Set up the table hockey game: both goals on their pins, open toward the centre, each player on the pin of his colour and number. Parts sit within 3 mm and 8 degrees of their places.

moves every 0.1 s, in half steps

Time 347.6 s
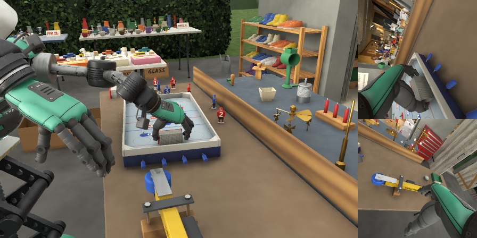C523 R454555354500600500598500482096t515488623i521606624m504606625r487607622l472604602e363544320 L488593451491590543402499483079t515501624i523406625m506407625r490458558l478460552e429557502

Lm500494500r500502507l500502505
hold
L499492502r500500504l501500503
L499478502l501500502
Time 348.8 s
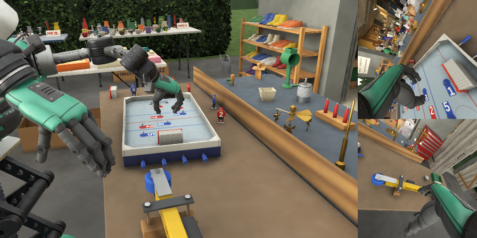C523 R454555354500600500598500482096t515488623i521606624m504606625r487607622l472604602e363544320 L484581480487593535407500464035t515480624i523429625m506429625r490460566l479461559e425541526

L481494628490474497500t500497500i500504500m500504500e454490602
L481500629492474498500t500497500
L482498630492474498500i500502500m500503500
L482502630493474496500t501491498i500505499m500505498r500500498l500500498
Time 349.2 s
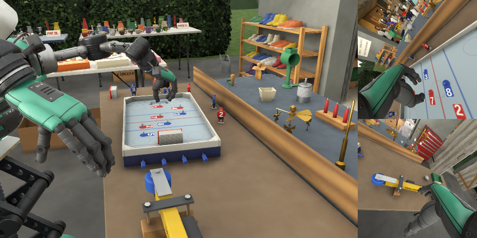C523 R454555354500600500598500482096t515488623i521606624m504606625r487607622l472604602e363544320 L480581508483595525415499447028t515476624i523432625m506432625r490460566l479461559e415541547

L482502628494476495500t500499500i501500500m501500500r501500500l500500501e437510574
L482500628494476495500i500499500m500498500r500500501l500500501e435504565
L481500629494474495500r500500501e430506561
L481500629494474495500e433508551
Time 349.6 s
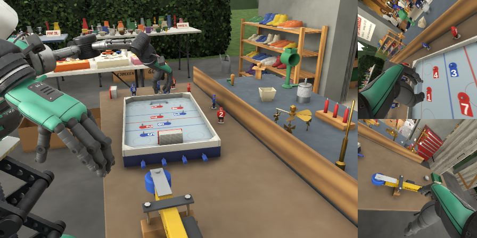C523 R454555354500600500598500482096t515488623i521606624m504606625r487607622l472604602e363544320 L476582535484597516427499432028t515475624i523432625m506431625r490460566l478461560e400543562

L482502628495474493500e435506543
L483500629495474493500
L481502629495476493500
L481502629495476493500
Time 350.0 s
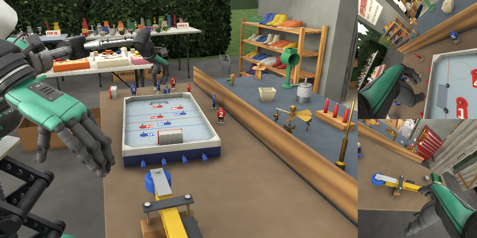C523 R454555354500600500598500482096t515488623i521606624m504606625r487607622l472604602e363544320 L472582563486599509441499419028t515475625i523432625m506431625r490460566l478461560e386545570

L482500628496474491500
L481500628497474492500
L479502629497474492500
L479502629497474492500
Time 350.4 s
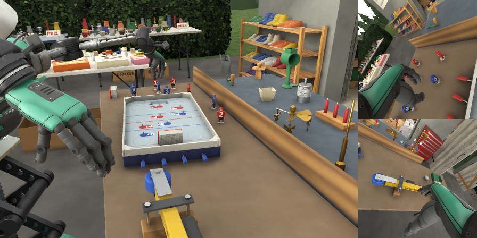C523 R454555354500600500598500482096t515488623i521606624m504606625r487607622l472604602e363544320 L468582591491600503458499409028t515475625i523432625m506431625r490460566l478461560e378546574

L480502627498476490500
L482504623498476490500
L483504615500478491500
L486506601500480491500
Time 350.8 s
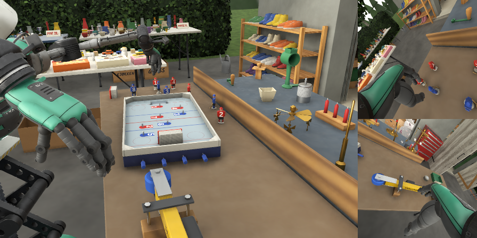C523 R454555354500600500598500482096t515488623i521606624m504606625r487607622l472604602e363544320 L465583614496600500472499404028t515475625i523432625m506431625r490460566l478461560e376547574

L489508582501484494500
L492506563500488496500
L495508545502492496500
L495512527
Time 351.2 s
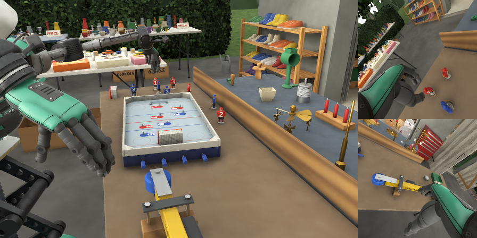C523 R454555354500600500598500482096t515488623i521606624m504606625r487607622l472604602e363544320 L463585628500600499481499402028t515475625i523432625m506431625r490460566l478461560e378547573

L497512514
L500508504
L502506501
hold
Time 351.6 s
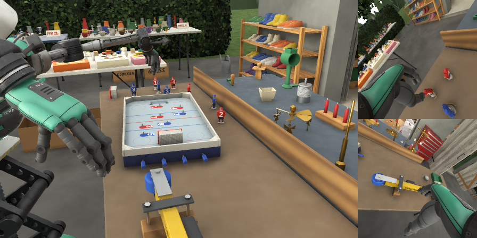C523 R454555354500600500598500482096t515488623i521606624m504606625r487607622l472604602e363544320 L463588630500600500482500402028t515475625i523432625m506431625r490460566l478461560e379548573

hold
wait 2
L500506496500498500500
L501514494500496500500
L501522494
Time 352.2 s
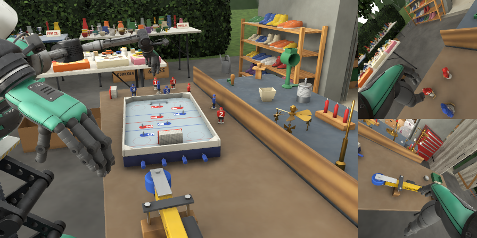C523 R454555354500600500598500482096t515488623i521606624m504606625r487607622l472604602e363544320 L463589630500600500483500401028t515475625i523432625m506431625r490460566l478461560e379548573

L503528495498498499500
L502532496498498499500
L501534498500498500500t500496500i500502500m500502500
L499528497t500494500i500504500m500504500
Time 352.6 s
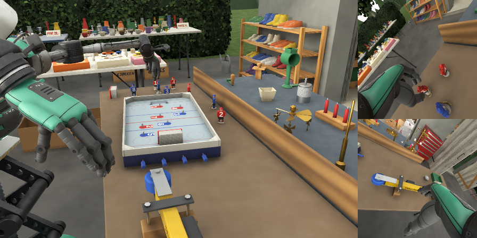C523 R454555354500600500598500482096t515488623i521606624m504606625r487607622l472604602e363544320 L463596629500600500484500401027t515474625i523432625m506432625r490460566l478461560e379550573

L498520499t500494500i500504500m500504500
L500512500t500495500i500504500m500504500
L500506500t500495500i500504500m500504500
Lt500495500i500504500m500504500e500492500
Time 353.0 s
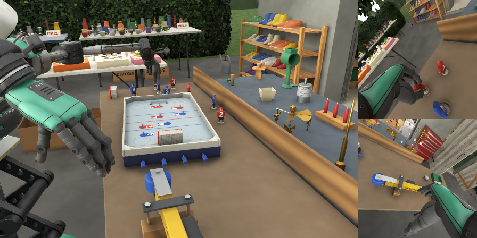C523 R454555354500600500598500482096t515488623i521606624m504606625r487607622l472604602e363544320 L463599629500600500485500401015t515467625i523437625m506437625r490460566l478461560e379550573

Lt500495500i500505500m500504500
Lt500495500i500505500m500504500
Lt500498499i500501500m500501500
L500500500t501490496i499503498m500503498r500500498l500500499
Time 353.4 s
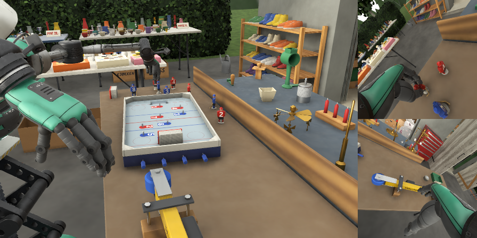C523 R454555354500600500598500482096t515488623i521606624m504606625r487607622l472604602e363544320 L463599629500600500485500401010t515465625i524440626m506440626r490460566l478461560e379549573

Lt502483493i499506497m500506496r500500497l501500497
L500498500t502479492i498509496m499509496r500500497
L500484500t502481493i498510497r500500497l501499497
L500468500500502500500t502482493r500500497l501499497
